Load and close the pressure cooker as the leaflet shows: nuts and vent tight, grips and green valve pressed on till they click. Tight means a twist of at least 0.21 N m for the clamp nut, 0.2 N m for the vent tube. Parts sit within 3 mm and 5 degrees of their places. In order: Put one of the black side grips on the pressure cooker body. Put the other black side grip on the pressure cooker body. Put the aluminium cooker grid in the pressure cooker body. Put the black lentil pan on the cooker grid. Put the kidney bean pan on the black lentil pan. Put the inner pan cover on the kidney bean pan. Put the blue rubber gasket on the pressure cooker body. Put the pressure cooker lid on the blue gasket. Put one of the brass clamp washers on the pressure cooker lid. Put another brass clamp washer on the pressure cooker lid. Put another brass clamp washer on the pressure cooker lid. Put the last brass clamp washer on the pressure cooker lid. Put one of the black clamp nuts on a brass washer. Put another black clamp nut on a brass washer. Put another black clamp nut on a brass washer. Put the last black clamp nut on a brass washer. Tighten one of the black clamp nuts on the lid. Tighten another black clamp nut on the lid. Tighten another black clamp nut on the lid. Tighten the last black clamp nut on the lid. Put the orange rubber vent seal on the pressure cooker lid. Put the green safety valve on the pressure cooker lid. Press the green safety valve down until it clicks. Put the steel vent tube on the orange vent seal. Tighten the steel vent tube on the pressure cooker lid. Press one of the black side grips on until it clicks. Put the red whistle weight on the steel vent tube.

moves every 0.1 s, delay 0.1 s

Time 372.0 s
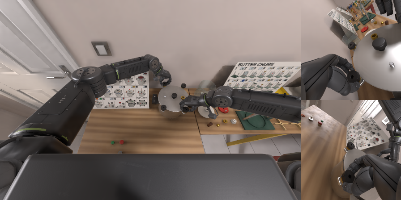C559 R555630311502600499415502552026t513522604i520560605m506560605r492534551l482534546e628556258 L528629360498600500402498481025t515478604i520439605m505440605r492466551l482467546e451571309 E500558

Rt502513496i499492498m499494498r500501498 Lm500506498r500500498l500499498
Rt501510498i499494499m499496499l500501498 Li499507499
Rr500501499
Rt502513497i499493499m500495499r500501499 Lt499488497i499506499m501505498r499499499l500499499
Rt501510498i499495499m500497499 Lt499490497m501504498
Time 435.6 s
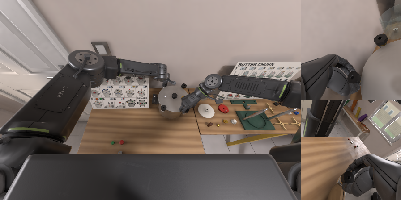C559 R554630311500600500407500463024t512520604i521557606m505556605r491536547l482535543e621554274 L528630359500600500457500410025t513480604i520443606m505443605r492464547l482465543e453557311 E500558

R499499499500520500500t502519494i498487496m500492497 L500498498501520500500t500475492m501511496
R499499499500520500500t504518495i498488496e506496490 L500498497500521499500t500477493i498516495m501510496
R500498499501517500500t505517496i498489497m500493498 L501498497500518499500t499479493i498514495m501508496
R499498499501511500500t507518495i497489497m500492497 Lt498480494i498513496m500508497
R499498500501506500500t508520495i497488497m500491497 Lt497481494i499514496m500507497
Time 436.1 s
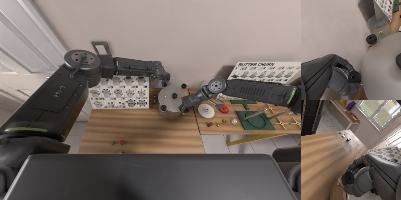C559 R554630310500600499401500487024t508520604i521556605m505557605r491536547l482535543e624554269 L528630360500600500436500423024t514480604i520442606m505444605r492464547l482465543e450557311 E500558

Rt509520494i497488496 Lt497478493i499516496m500509497
Rt510521494i497487496 Lt497476492i499517495m500509496
R500499499
R500499499500502500500 L500498496500500500500t497478493i498516495
R500499498500508500500 L500498496500495500500i498515495m500508497
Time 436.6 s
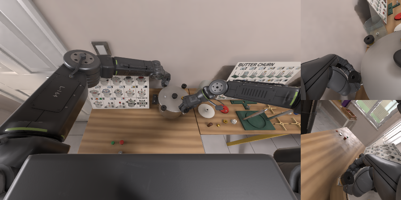C559 R554630311500600500400500491024t509520604i520556606m506556605r491536547l482535543e624553268 L529630360500600500432500426024t514480604i520442606m505444605r492464547l482465543e450557311 E500558

R500499498500514500500t510521494 L500498496500488500500t496479493
R500498498500513500500 L501498496500483500500
R500498498500509500500t512520494 L500498497500482500500t497478493e508499500
L500498497500487500500i499516495m501510496
Lt501477493m501511496
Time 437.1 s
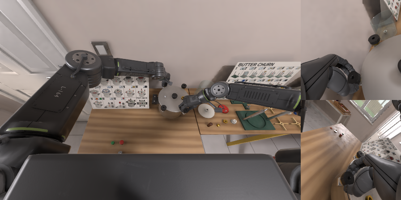C559 R554630311499600500400499504024t508520604i520556606m506557605r491536547l482535543e625553266 L529630359500600500446500416024t510479604i520442606m505443605r492464547l482465543e451557311 E500558

hold
Rt514520494
Lt502478493i497514496m499510496
Lt502479493
R500499498501496500500 Lt503480494
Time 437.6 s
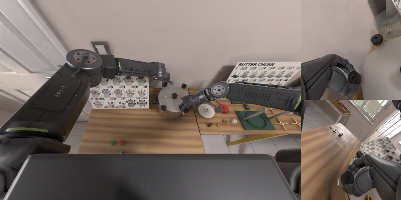C559 R554630311499600500400499505024t510520604i520557606m506557605r491536547l482535543e626553266 L529630359500600500450500414024t510479604i521443606m505443605r492464547l482465543e452557311 E500558

R500499498501488500500
R500499498500482499500 Lt503479494
R500499498500478499500
R500499498500481500500t505511498i499492498m499495498 Lt501489497i499508498m500505498
R500499497500488500500t498500500i500499500m500501500 Lt499500500i500500501m500500501
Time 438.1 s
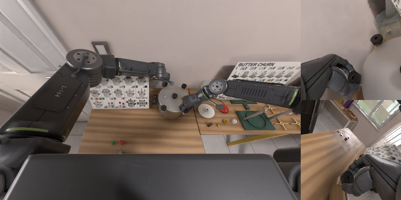C559 R554630311500600500401500485025t514520604i520558606m506556605r491536547l482535543e624554268 L529630359500600500450500414024t510480604i520442606m505443605r492464547l482465543e452557311 E500558

R500499497t497499500i501500500 Lt500501500i500499500m500499500
Rt497498500i500500499m501502500 Lt500501500i500499500m500498500
Rt499498500i500501500m501502500 Lt500502500i500498499m500498499
Rt499497500i499502500m500503500 Lt500503500i500498500m500498500
Rt500493500i499508500m500508500r500499503l500500502 Lt501507500i500493500m500493500r500500501l500500502
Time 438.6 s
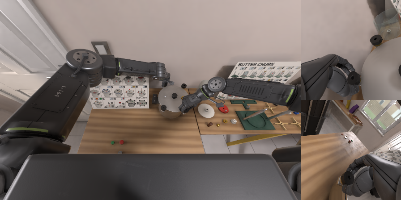C559 R554630311500600500402500478031t511517604i521561606m506560606r491536547l482535543e623554270 L529629359500600500449500414030t510482604i520440606m505440605r492464547l482465543e452557311 E500558

Rt501495500i500506499m499508499l500499503 Lt502505500i500494500r500502505l500501503
Rm499504499r501498504l500498505 Lr500501504l501502505
Rt501500500r500499504 Lm501499499l500501503
Ri500499500m500499500r500500503l500500502 Lt501500500r500500502l500500503
Ri500499500r500500503l501500501 Li499501500l500500502
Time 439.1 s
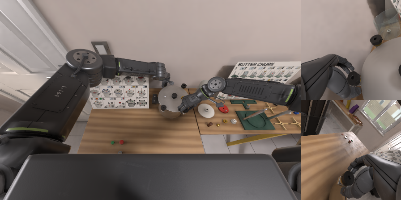C559 R554630311500600500402500478042t512512604i520567605m505567605r492534552l482533548e623554271 L529629359500600500449500414042t512488604i520433606m505434605r492465552l482467547e452557311 E500558

Rl501500501 Lr500500502
Rr500500502 Lr500500502l500500501
Rl500500502 Ll500500501
Rl500500501
Lr500501501
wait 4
L499500499
hold
hold
hold
R499493499
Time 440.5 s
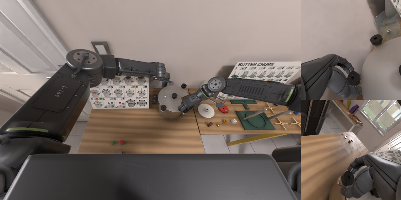C559 R554630311500600500402500478041t512512604i520566605m505566605r492534555l482533550e623554271 L529629359500600500449500414041t512487604i519434606m506434605r492466555l482467550e452557311 E500558

R499488499e500492501
R499483499e501491499
R499482499
R499486499
hold
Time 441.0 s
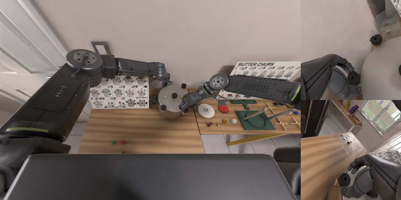C559 R554625311500600500402500478041t512512604i520566605m505566605r492534555l482533550e623552270 L529629359500600500449500414041t512487604i519434606m506434605r492466555l482467550e452557311 E500558

hold
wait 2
Rt500499500i499501500m500499500
Rt500495501i498507501m499492497
Rt501486501i496515501m499476482
Rt501481499i495519499m500472466
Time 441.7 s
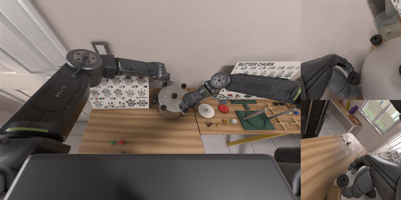C559 R554623311500600500402500478043t512511605i519568606m505564604r492534555l482533550e624551269 L529629359500600500449500414041t512487604i519434606m506434605r492466555l482467550e452557311 E500558

Rt501483498i495515498m500483468
Rm501494479
Rt500495499i498503499m501499490
Rm500499495
Rm500500497
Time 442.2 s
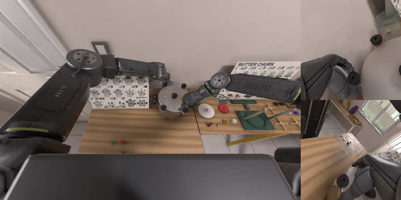C559 R554624311500600500402500478060t513490603i513587604m505537566r492534555l482533550e624551269 L529629359500600500449500414041t512487604i519434606m506434605r492466555l482467550e452557311 E500558

R496499493t500503501i500497501 L498494499
R490500484500499500500t500512503i500487503m500500498r500500499l500500499 L498484498
R482503474500498500500t500504501i500496501m500500499r500500501l501500500 L496476496
R474508465 L491472493
R464514461500497500500t500499499i500502499m500500501r500500501l500500501 L482474486
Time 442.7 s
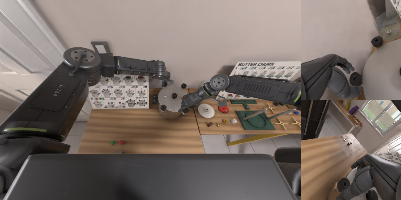C559 R552624307500600500403500478049t513497605i513580606m505537562r492534555l482533549e624551269 L528626359500600500449500414041t512487604i519434606m506434605r492466555l482467550e450555311 E500558

R455521460500496500500t500508501i500491501m500500499r500500499l500500499 L471477479500501500500e467480498
R446525462500495500500t500502500i500498500m500500501r500500499l499500500 L460484471500503500500e456481495
R441526463500494500500t500503497i500499497l500500501 L449490464500504500500
R437525464500494500500t500508501i500493501m500500499l501500500 L443498459499505500500
R436523464500493501500t500499499i500501498m501500500l501500500e449521551 L439503456499506500500
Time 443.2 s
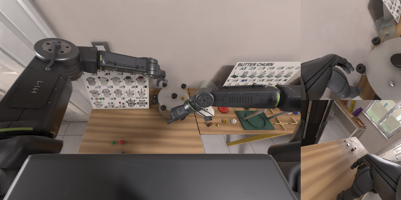C559 R535633293501600500404501472046t513499605i513579605m505537562r492534555l482533550e617555279 L517618352500600501448501415041t512487604i519434606m506434605r492466555l482467550e436548311 E500558

R435521463500493501500t500500496i500498493m500500501 L439508455499507500500
R435520462500493501500t500500493i500501493m500500501 L439511455499508501500e438499471
R435519461500493501500t499502494i500498494r500500501 L439513455499508501500
R436518461500494501500t499503494i500497494 L440515456499508501500
R436517461501494501500t500504493i500496494 L440517457499508500500
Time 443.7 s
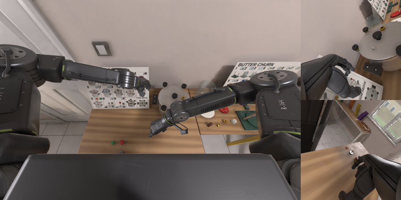C559 R510641279501600499407501463040t513503599i513575598m505537563r492534555l482533550e597566297 L494621335500600501440501420041t512487604i519434606m506434605r492466555l482467550e411548301 E500558

R436516460501494501500t500505494i500496495 L440518458499508500500
R437516459501494501500t500504495i500495497 L440519458499507500500
R437516459501494501500t500505498i500495499 L441520459499507501500e452515438
R438516459501495501500t500505499i500495500 L447519462e459515439
R439518459500495501500i500496500 L455516468499504501500e468514444
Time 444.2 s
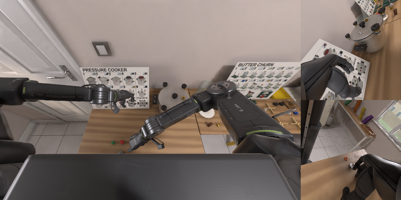C559 R485648264501600500411500455030t513510591i513567591m505537563r492534556l482533550e571584302 L470628319501600501432501426041t512487604i519434606m506434605r492466555l482467550e389551281 E500558

R444520461500496501500t501505500i501496500 L468511477
R451523467500497501500t501506499i501494498m500500499r500500499l500500499e449533475 L482506487
R463526474501498501500t501500500i500499500l499500500e465535470
R475528482t500500499i500497500l499500500e481535468
R486524489t500508498i501491497m500500498r500500498l500500499e492528474
